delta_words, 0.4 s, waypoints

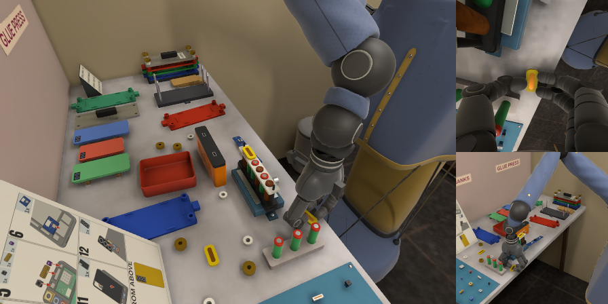R 176 525 363, 0 100 1, 81 0 59, 15, tips 0 -20 159, 15 18 160, -15 18 159. Camera 530, -2 66 75, 100 2 0

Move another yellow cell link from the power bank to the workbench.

R down 1 open 5t500497500i500503500m500503500
